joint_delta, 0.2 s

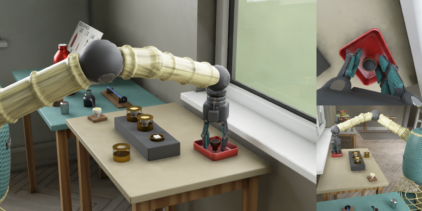R joints 119 11 47 71 -49 -71 -27, 898 -19 36, 0 -1 -100, 93 -37 0, 48. Torso joints 425. Camera 579 -1669 746, 7 94 -32, 100 -8 -1

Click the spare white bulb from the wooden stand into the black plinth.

hold
